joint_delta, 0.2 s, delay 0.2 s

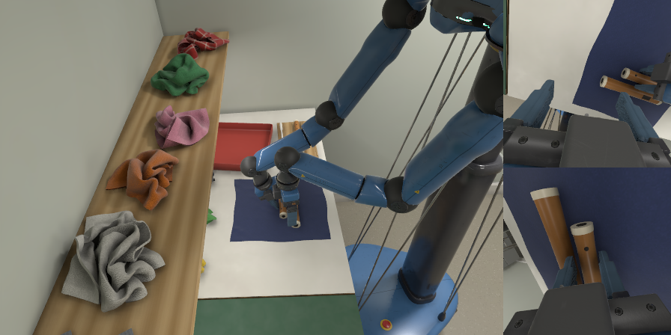R joints -3 26 42 6 -94 -79, 453 -174 790, -45 8 -89, 88 -14 -46, 35. L joints -32 15 89 0 -104 32, 461 -18 929, 0 0 -100, 0 -100 0, 94. Torso joints 788. Base. Camera 630 750 1855, -6 -73 -68, -98 16 -8

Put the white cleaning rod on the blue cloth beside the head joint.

R500487532500480502500
